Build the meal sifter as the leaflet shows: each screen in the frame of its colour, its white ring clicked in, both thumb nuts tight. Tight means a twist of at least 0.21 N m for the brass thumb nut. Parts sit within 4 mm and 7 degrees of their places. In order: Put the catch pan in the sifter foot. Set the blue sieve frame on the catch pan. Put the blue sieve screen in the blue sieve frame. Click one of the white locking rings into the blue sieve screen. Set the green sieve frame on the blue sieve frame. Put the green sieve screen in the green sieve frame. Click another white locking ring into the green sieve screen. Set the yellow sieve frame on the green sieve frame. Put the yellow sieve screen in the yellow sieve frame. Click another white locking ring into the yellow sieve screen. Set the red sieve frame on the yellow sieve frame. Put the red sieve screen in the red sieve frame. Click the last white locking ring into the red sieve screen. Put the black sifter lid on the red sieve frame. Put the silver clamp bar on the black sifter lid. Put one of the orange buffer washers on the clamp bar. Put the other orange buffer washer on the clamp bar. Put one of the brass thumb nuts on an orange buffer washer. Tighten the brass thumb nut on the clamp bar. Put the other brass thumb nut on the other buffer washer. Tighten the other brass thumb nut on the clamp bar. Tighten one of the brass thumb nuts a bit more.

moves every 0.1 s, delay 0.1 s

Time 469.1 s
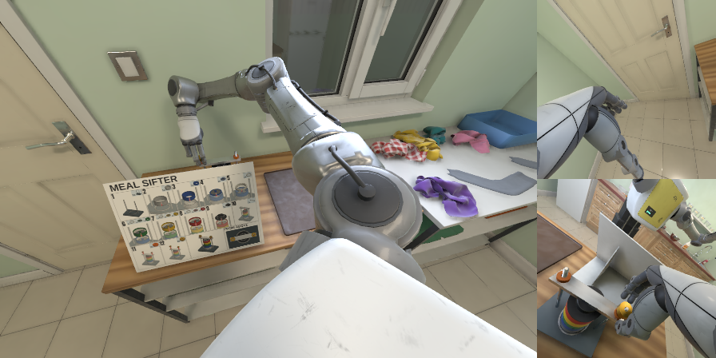C545 R433604380499600499533500406041t514522634i526579636m507579635r489543571e496538369 L342562205500600500579500438104t509510633i525388635m506387635r489387631e385561119 E449545

R502498499502445498500
R501499499502445499500e476473485
R501498500502445499500
R502498500501444499500
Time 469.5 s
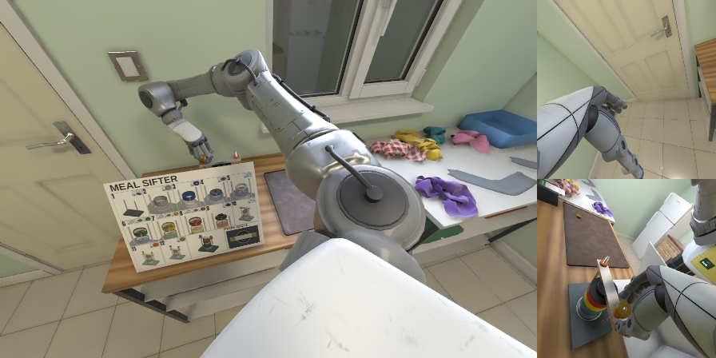C545 R433604380499600499591501459041t514522634i526579636m507579635r489543571e485531364 L342562205500600500579500438104t509510633i525388635m506387635r489387631e385561119 E449545

R502498501501445499500
R502498501501445499500
R502498501501445500500e515474499
R502498501501449500500
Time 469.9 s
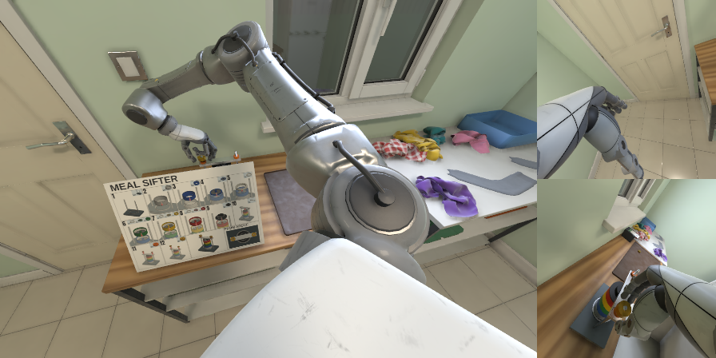C545 R433604380500600499593500537041t514522634i526579636m507579635r489543571e487520362 L342562205500600500579500438104t509510633i525388635m506387635r489387631e385561119 E449545

R502498500501467500500
hold
hold
hold
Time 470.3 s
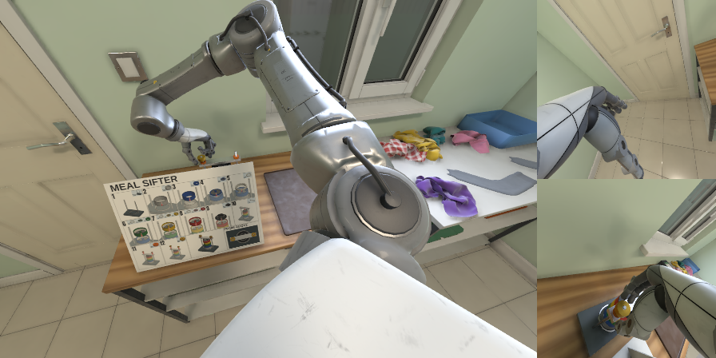C545 R433604380501600500564500577041t514522634i526579636m507579635r489543571e493514363 L342562205500600500579500438104t509510633i525388635m506387635r489387631e384561119 E449545

hold
hold
Rt501503500i500495500m500496500
Rt501505500i500493500m500495500
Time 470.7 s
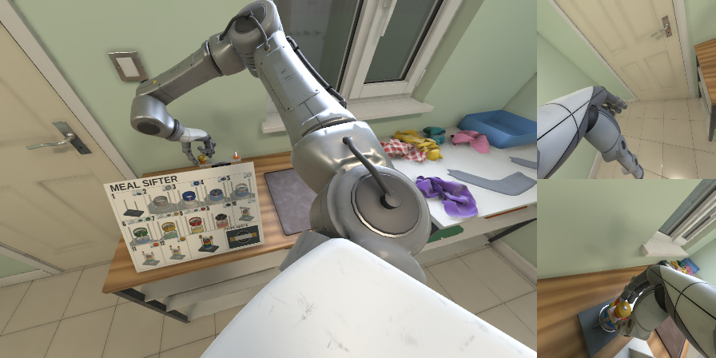C545 R433604380500600500564500577041t514522634i526579636m507579635r489543571e493514362 L342562205500600500579500438104t509510633i525388635m506387635r489387631e385561119 E449545

Ri500493500m500495500
Rt501504500i500493500m500495500
Rt501504500i500493500m500495500
Ri500493499m500495500
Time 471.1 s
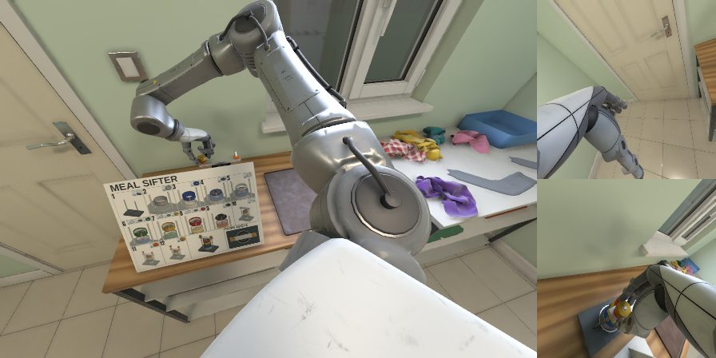C545 R433604380500600500564500577029t515527634i526571636m507573635r489543571e493514362 L342562205500600500579500438104t509510633i525388635m506387635r489387631e385561119 E449545

Rt501504500i500498499m500494500
Rt500499500m500494500
R501500500500511500500m500494500
R501500500500532500500t500504499i499496499m499499499
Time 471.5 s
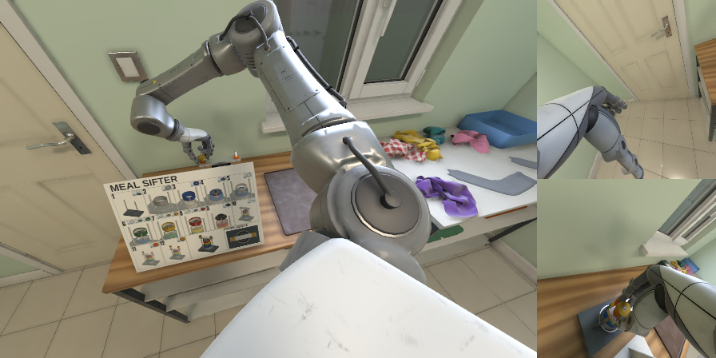C545 R433604380500600500564500577023t515529634i526569636m507567636r489543571e493514362 L342562205500600500579500438104t509510633i525388635m506387635r489387631e384561119 E449545

R501500499500547500500t501511498i499495499m499497498r500500498
R501500499500552500500t502516496i499493498m499495496r500500497
R501500500500554500500t501516496m500494497r500500497
R502500501500554501500t501515496i499492498r500500497
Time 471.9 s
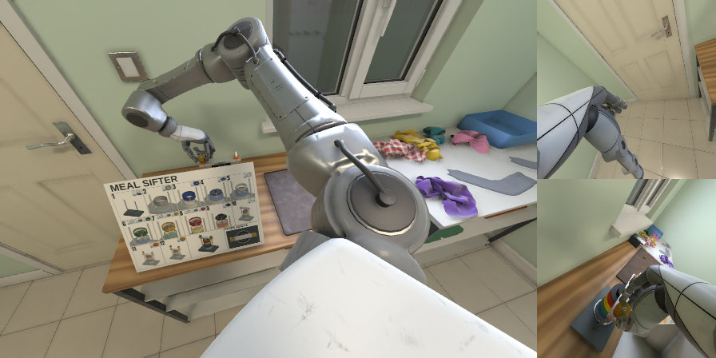C545 R433604380500600500596500529022t515530634i526568635m507566635r489544570e486521362 L342562205500600500579500438104t509510633i525388635m506387635r489387631e385561119 E449545

R503500501500554501500t501514497m500494498r500500497e495523503
R503500501500554500500t501514497i498492498r500500497
R503500501500554500500t501515496i498493498r500500497
R503500501500554501500t501515496r500501497
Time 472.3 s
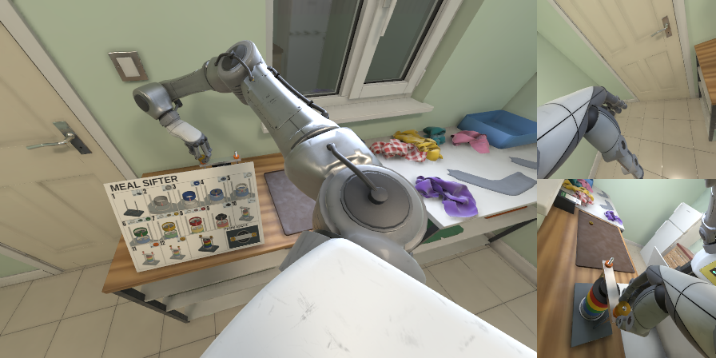C545 R433604380500600500588500452021t515530634i526567635m507566635r489544566e485531363 L342562205500600500579500438104t509510633i525388635m506387635r489387631e385561119 E449545

R504500501499553501500t501515496r500501497
R504500501499553501500t501515496r500501497
R504500501499554501500t501515496r500501498
R505500500500555501500t501515496
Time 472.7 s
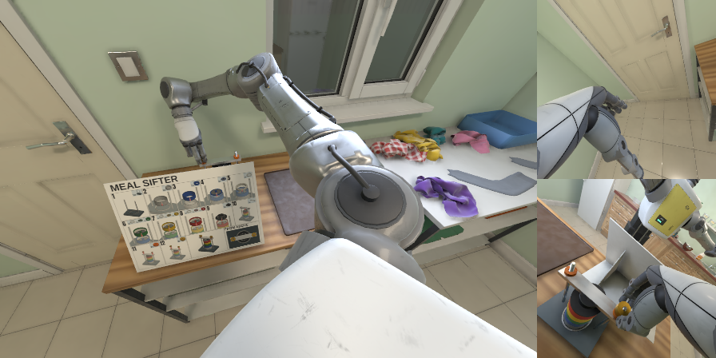C545 R433604380500600501529501404021t515529634i526567635m507566635r489545562e496536368 L342562205500600500579500438104t509510633i525388635m506387635r489387631e385561119 E449545

R505500500499554501500t501515496r500501499e552492509
R505500500499554501500t501515496r499501499
R505500500499554501500t500515496
R505500499500554501500t500515496
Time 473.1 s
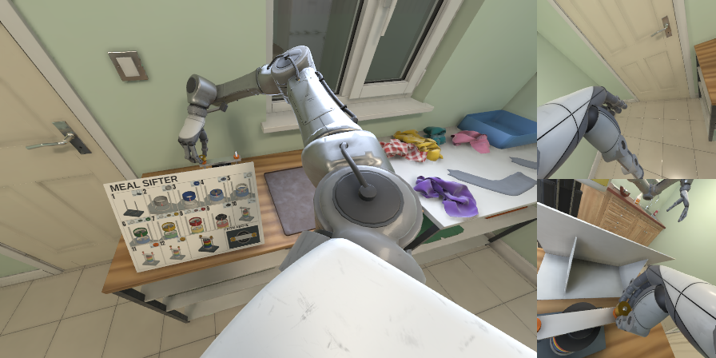C545 R432604380501600501453501412021t515529634i525567635m507566635r489546561e517532372 L342562205500600500579500438104t509510633i525388635m506387635r489387631e385561119 E449545

R505500499500554501500t500515496
R505500498500554501500t500514496
R504500497500550502500t500514497
R503501497500542501500t500513497i499491498m500492497e497461489
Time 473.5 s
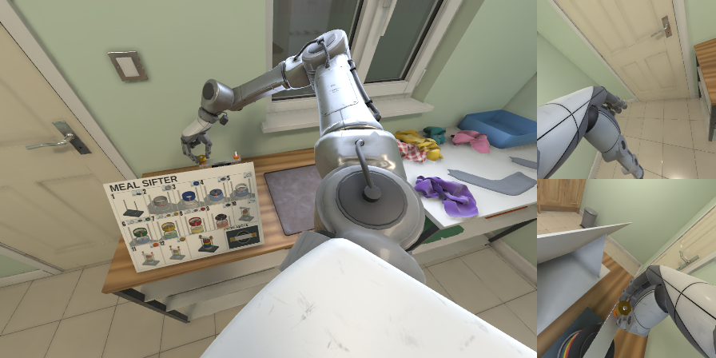C545 R432604380502600501404502472021t515531634i526568636m507567635r488546560e534524371 L342562205500600500579500438104t509510633i525388635m506387635r489387631e384561119 E449545

R502501496500536500500t499513497
R503500497500528500500t499513496
R503500497500515500500t499513496
Rt499513496
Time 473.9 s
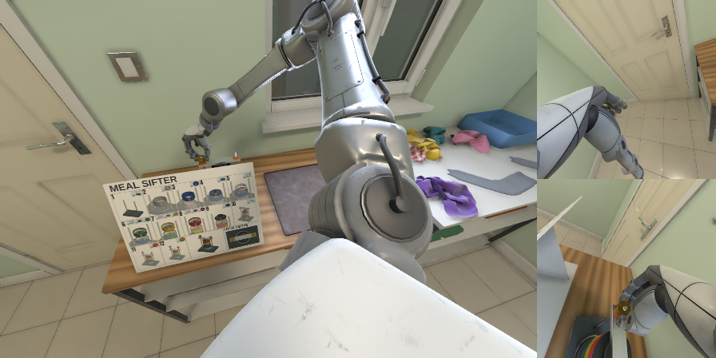C545 R432604380500600500403500525021t515531634i526568636m507567635r488546560e529506365 L342562205500600500579500438104t509510633i525388635m506387635r489387631e384561119 E449545

R503500497t499513496
Rt499513496
Rt499507498i499495498m500496498
Rt500501500i500499500m500499500
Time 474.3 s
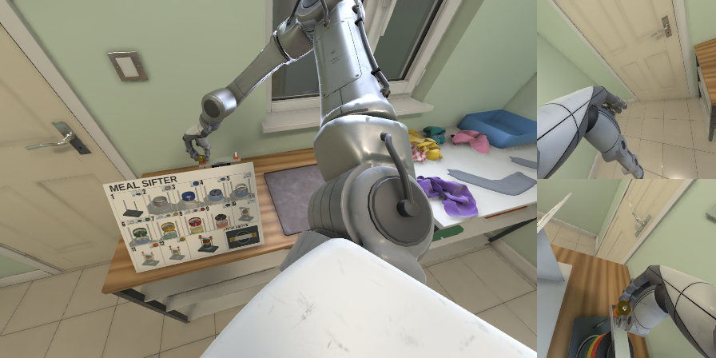C545 R433604380500600500404500529021t515531634i526568636m507567636r488546560e527503363 L342562205500600500579500438104t509510633i525388635m506387635r489387631e384561119 E449545

Rt500499500i500501500m500501500
hold
Rt500499500m500501500
Rt500499500i500501500
Rt499496500i500504499m500503499
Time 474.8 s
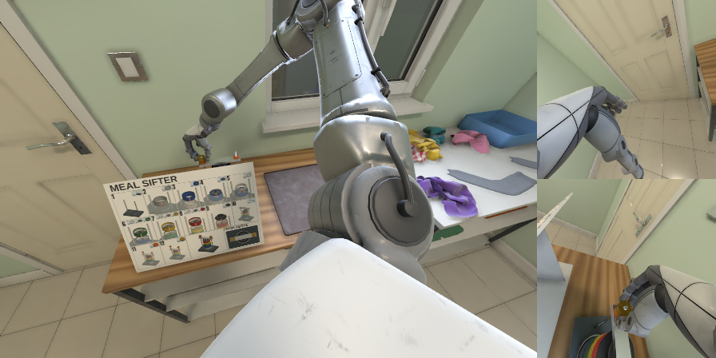C545 R433604380500600500404500529025t515529634i526571636m507570636r488546560e526503364 L342562205500600500579500438104t509510633i525388635m506387635r489387631e384561119 E449545

Rt499492500i499510499m500510499r500498505
Rm500511499r501497507
Rt499496500i499505500m500508500r501498508
Rt500499500m500501500r501499506
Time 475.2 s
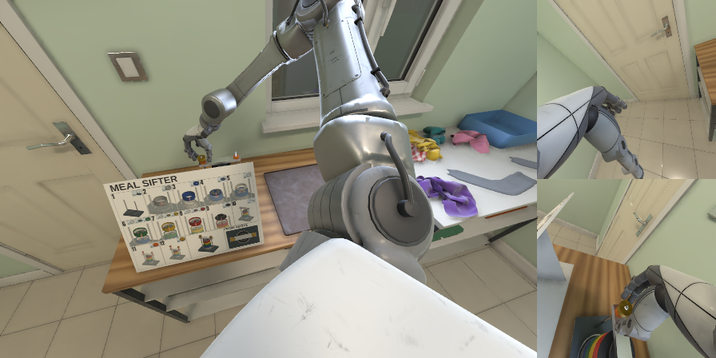C545 R433604380500600500404500528042t514522634i525580635m507580635r489544566e526503364 L342562205500600500579500438104t509510633i525388635m506387635r489387631e384561119 E449545

Rt500501500i500499500r500500504
R501500499500493500500m500498500
R500500499500478500500e523541516
R502500501500465500500r500500501
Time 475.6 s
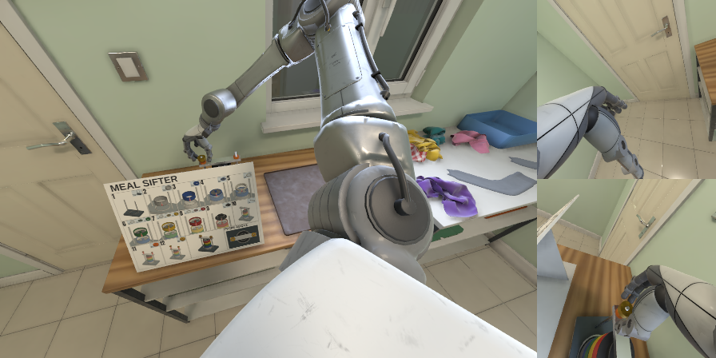C545 R433604380501600500402501521041t514523634i525579635m507579635r489543571e528505365 L342562206500600500579500438104t509510633i525388635m506387635r489387631e384561119 E449545

R503499502499456501500
R502499501499451501500
R501499500499448501500
R500499499499446501500
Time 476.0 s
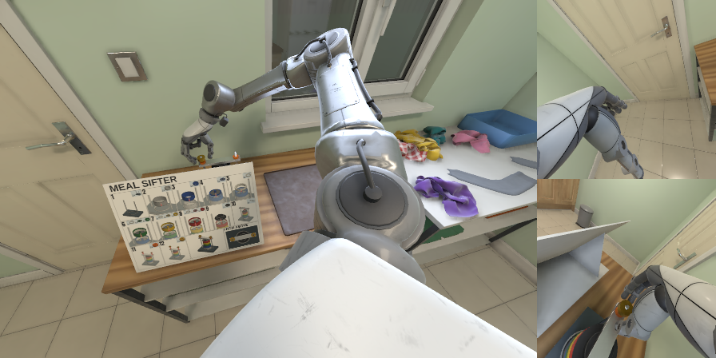C545 R433604380501600501410501457040t514523634i525579635m507579635r489543571e533525371 L342562205500600500579500438104t509510633i525388635m506387635r489387631e384561119 E449545

R499499499499446501500e452519503
R499499499499447500500
R500499499500447499500
R501500499500447499500
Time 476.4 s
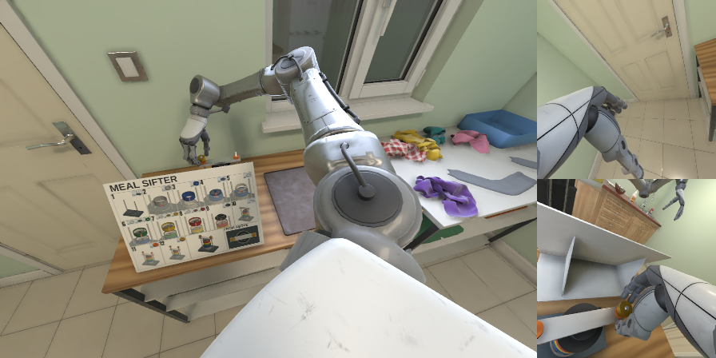C545 R433604380499600500467500406040t514523634i525579635m507579635r489543571e517534372 L342562205500600500579500438104t509510633i525388635m506387635r489387631e384561119 E449545

R500499499500446499500e441503486
R500499499501446499500
R500498498501447499500
R501498498501446498500
